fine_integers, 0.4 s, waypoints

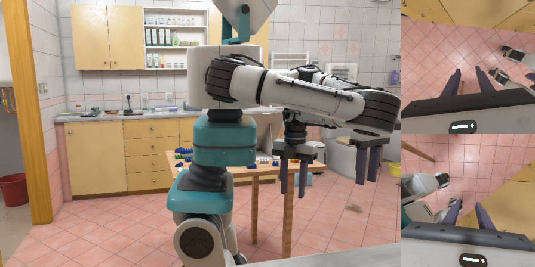R 258 -20 105, 0 0 -100, 83 -56 0, 46. L 499 21 138, 0 0 -100, -86 -51 0, 46. Base. Camera 58 -922 475, -10 98 -19, 99 10 -1
25827,-2036,10523,27696,14814,33,4610,49883,2074,13838,-27283,15520,-36,4610,0,0,0

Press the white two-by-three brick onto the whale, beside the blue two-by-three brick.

25863,-1924,10521,27694,14814,17,4610,49908,2148,13831,-27295,15526,-26,4610,4526,385,1728
